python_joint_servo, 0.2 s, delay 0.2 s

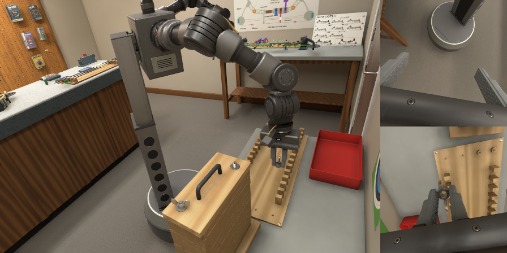R joints 2 101 -45 80 -48 17 39, 247 -760 252, 0 -1 -100, -69 72 0, 19. L joints 112 23 -143 88 -39 53 -167, 500 216 345, -44 -30 -85, -57 82 0, 110. Torso joints 863. Base. Camera -152 -1273 785, 20 84 -50, 94 -31 -14
right.servo_j([0.029, 1.767, -0.794, 1.403, -0.840, 0.301, 0.677])
right.gripper.move(0.019)
left.servo_j([1.951, 0.397, -2.493, 1.533, -0.681, 0.929, -2.910])
left.gripper.move(0.110)
torso.move(0.863)
base.move(0.000, 0.000, 0.000)

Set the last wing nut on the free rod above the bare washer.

right.servo_j([0.227, 2.042, -1.087, 1.580, -0.738, 0.448, 0.658])
right.gripper.move(0.000)
left.servo_j([1.954, 0.400, -2.491, 1.539, -0.681, 0.925, -2.907])
